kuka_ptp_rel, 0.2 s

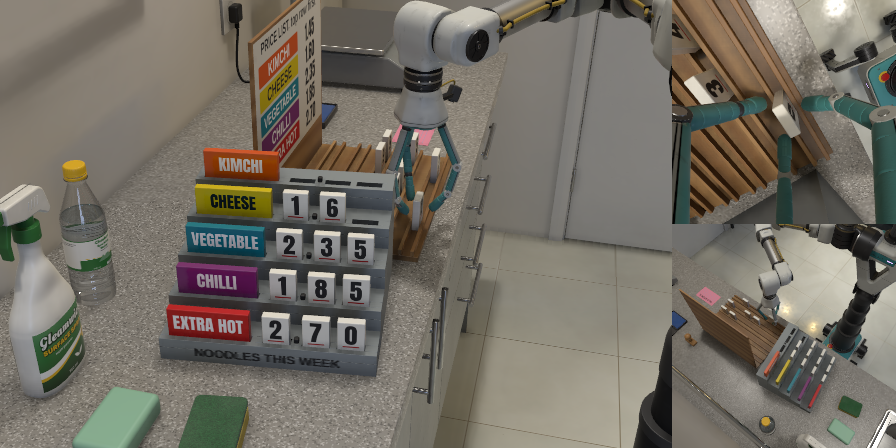R joints 95 76 -102 134 85 -84 -62, 421 -328 54, 0 0 -100, -49 87 0, 41, tips 0 -27 199, 23 13 199, -23 14 199. Torso joints 405. Base. Camera 227 921 728, 22 -84 -49, -97 -26 0

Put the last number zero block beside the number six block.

PTP_REL {A1 0.00, A2 -0.07, A3 -0.02, A4 0.02, A5 -0.02, A6 0.02, A7 0.09}
GRIP(40.9)
